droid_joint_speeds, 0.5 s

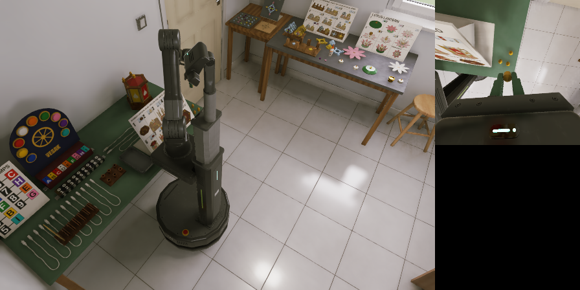R joints 56 36 91 0 53 -70, 264 -426 224, 0 0 -100, 23 -97 0, 17. Torso joints 506. Base. Camera -686 750 1469, 33 -53 -78, -84 -54 1

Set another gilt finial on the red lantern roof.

[-0.44, 0.21, -0.47, 0.00, 0.26, 0.44, 1.00, 0.000, 0.000, 0.000, 0.000]
